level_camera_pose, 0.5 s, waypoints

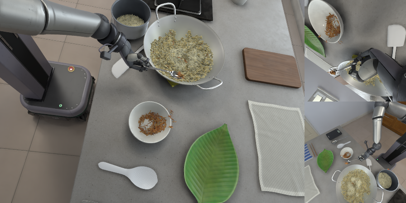R 75 533 337, 97 1 -26, 0 100 3, 0, tips 15 32 90, 17 42 91, 5 38 52, -8 37 47. Camera 682, 14 92 36, 99 -15 0
R519633334597501474500600503000t500500500i500500500m500500500r500500500

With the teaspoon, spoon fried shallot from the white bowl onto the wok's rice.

R526632349596529500471594484000t501506497i501493495m500499501
